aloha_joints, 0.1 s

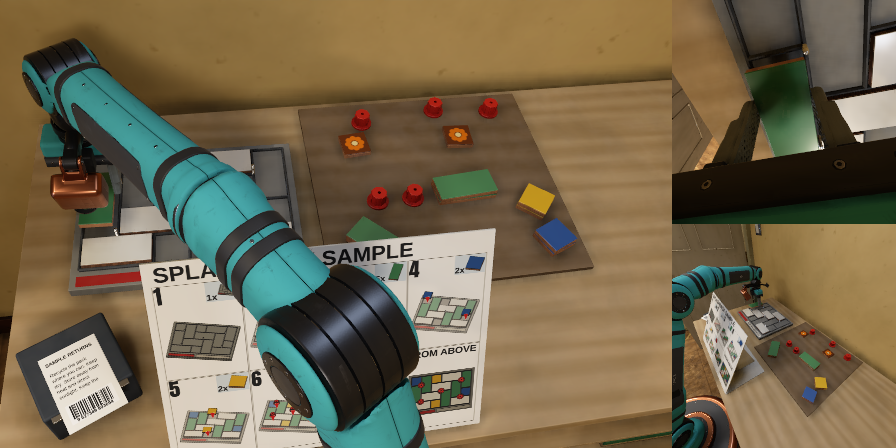R joints -23 26 76 2 78 -148, 841 337 64, -1 4 -100, -17 -98 -4, 49. Base. Camera 111 231 884, 54 -24 -81, -32 -95 6
[-0.398, 0.447, 1.323, 0.040, 1.361, -2.578, 0.45, 0.000, 0.000, 0.000]

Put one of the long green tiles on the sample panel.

[-0.397, 0.452, 1.344, 0.040, 1.336, -2.580, 0.37, 0.000, 0.000, 0.000]
